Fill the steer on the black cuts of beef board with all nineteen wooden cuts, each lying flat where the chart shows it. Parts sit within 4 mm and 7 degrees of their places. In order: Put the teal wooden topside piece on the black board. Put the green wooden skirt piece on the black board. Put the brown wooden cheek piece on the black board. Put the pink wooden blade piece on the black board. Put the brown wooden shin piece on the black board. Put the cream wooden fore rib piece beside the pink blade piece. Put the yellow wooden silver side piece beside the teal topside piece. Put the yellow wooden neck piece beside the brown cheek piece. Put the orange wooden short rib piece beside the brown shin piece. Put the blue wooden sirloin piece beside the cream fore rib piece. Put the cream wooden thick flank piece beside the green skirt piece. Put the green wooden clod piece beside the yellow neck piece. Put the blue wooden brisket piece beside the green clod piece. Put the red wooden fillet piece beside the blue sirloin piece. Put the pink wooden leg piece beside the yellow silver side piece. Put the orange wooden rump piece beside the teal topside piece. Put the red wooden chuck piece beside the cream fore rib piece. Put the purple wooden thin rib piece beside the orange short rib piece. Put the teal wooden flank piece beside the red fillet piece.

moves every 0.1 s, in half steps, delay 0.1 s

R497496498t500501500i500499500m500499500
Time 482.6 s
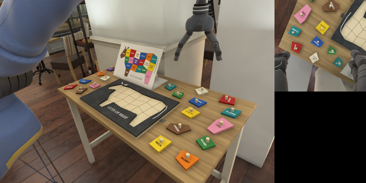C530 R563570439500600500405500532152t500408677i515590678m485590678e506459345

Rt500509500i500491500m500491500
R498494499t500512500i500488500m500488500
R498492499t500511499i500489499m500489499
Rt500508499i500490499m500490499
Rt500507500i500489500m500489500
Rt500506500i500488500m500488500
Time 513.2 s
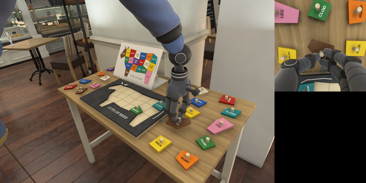C530 R534617394500600500420500440001t500489677i515516679m485509677e470457334

R494492506
R485484517500498500500
R467474539500496500500
R450470561500492500500
R433476584499490502500
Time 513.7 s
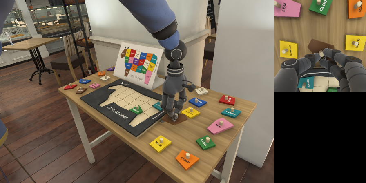C530 R529613399500600500422500438001t500489677i515516679m485509677e469455335

R426488596499490502500
R423496598497488501500e523514544
R420498599499488502500e526518546
R421498597499488502500
R421498597499488502500
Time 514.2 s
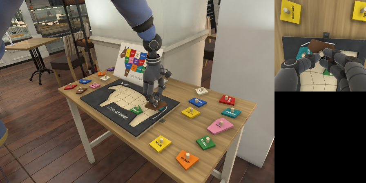C530 R508611426500600498429499429001t500489677i515516679m485509677e472455347

R421498597499488502500
R421498597499488502500
R421498597499488502500
R422498595499488502500
R421496597499488502500
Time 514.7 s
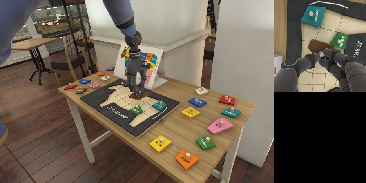C530 R488611452499600496437497422001t500489677i515516679m485509677e477460365

R421498597499488502500
R421498597499488502500
R423498594500490500500e511530591
R427496587500490500500e505524589
R431496580501490503500e511536579
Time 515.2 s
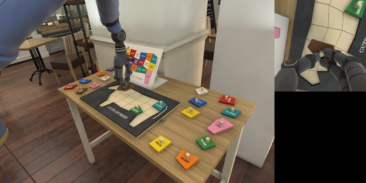C530 R470612475500600495445495417001t500489677i515516679m485509677e481466383

R436496576501490503500e512542573
R439498575502490501500e516556570
R441498572502490501500e518564567
R451502559502494501500e508546561
R461508542502496501500e494520552
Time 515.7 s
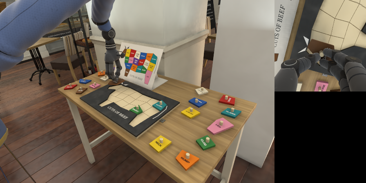C530 R453612496499600494452494412001t500489677i515516679m485509677e483477406

R478520522e496518537
R491530507
R498530499
R499520497
R498506499
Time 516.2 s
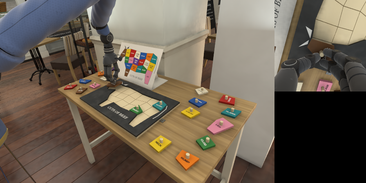C530 R450618499499600494453495412001t500489677i515516679m485509677e483480412

hold
hold
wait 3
R498496496
R499496495
hold
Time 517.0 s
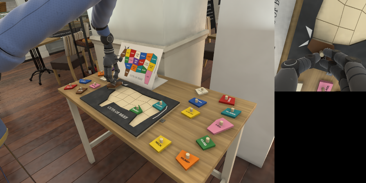C530 R450619499499600495453495412001t500489677i515516679m485509677e483481412

hold
R498498499
R499500497498498499500
R501504498
R501508498
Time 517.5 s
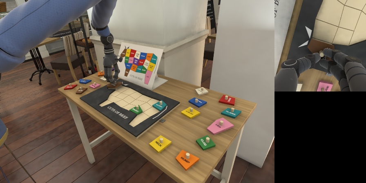C530 R451620499499600494454494411001t500489677i515516679m485509677e483481413

R499510497
R498510496
R497508498
hold
R498500499
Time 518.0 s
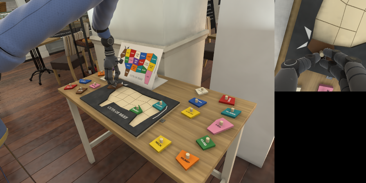C530 R451623499499600494454494411001t500489677i515516679m485509677e483482414

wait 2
Rt500502499i500495498
Rt500501500i500498500
Rt500499500i500501500m500501500
Rt500498500i500502500m500503500
Rt500496500i500504500m500504500
Rt500495500i500504500m500505500
Rt500487500i500508500m500510501
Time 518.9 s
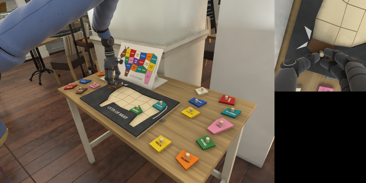C530 R451623499499600494454494411005t500488677i515519679m485511677e483482414

Rt500486500i500504499
Rt500488500i500501499m500507501
Rt500492500
R497494498t500501500i500498500
R497482498t500504500
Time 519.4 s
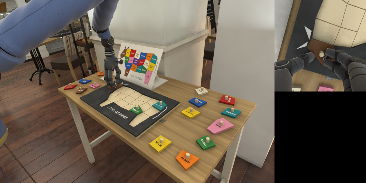C530 R451623499499600494454494411028t500472676i515523678m485521678e483482414

R496468500t500505500i500499500
R485450502
R467440508501500498500
R439454520503502499500
R415474529503502499500
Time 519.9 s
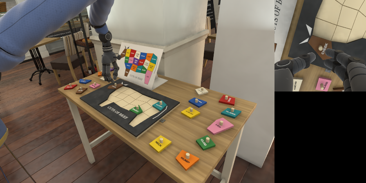C530 R446613501500600495454496411023t500476676i515522678m485522678e480476414

R401492534504502500500
R395496535505502499500
R396500533506502501500
R404504531506502501500
R430522523
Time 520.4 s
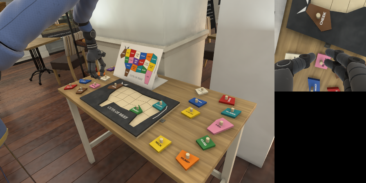C530 R421612510501600499452499412023t500476676i515522678m485522678e468470431

R454540514502502501500
R478540505
R493526500
R498510496
hold
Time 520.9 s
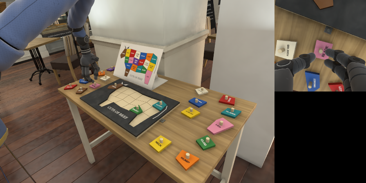C530 R413620513501600499451500413023t500476676i515522678m485522678e465473438

hold
hold
R500504500t500504500i500496500m500495500
R500510500i500495500
R500516500t500504500i500495500m500495500
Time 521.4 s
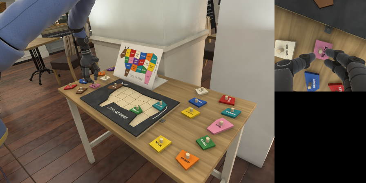C530 R413621513500600500451500413019t500478676i515521678m485520678e465474439

R498516499t500504500i500495500m500494500
R498514499t500504500i500495500m500495500
R498508499t500504500i500495500m500494500
R499502497t500504500i500495500m500494500
Rt500504500i500498500m500494500
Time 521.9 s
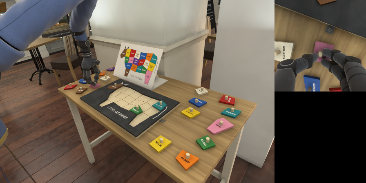C530 R413625513500600500451500413007t500484676i515514678m485513678e465475441

Rt500501499i500498499m500499499
Rt500503498i500497498m500499498
Ri500496498
Rt500504499i500495499m500498500
R497490498i500495499
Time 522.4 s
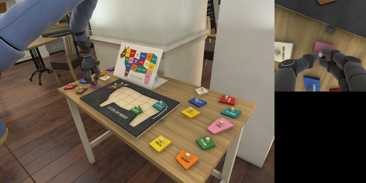C530 R413625513500600500451500413003t500485676i515513678m485508677e465475441

R497480498
R498466499
R498460499
R498464499
R499472497
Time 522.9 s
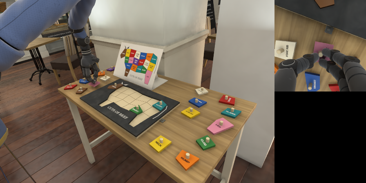C530 R413620513500600500451500413002t500486676i515513679m485507677e465473438

R499484497
hold
hold
R504490493
R514482485
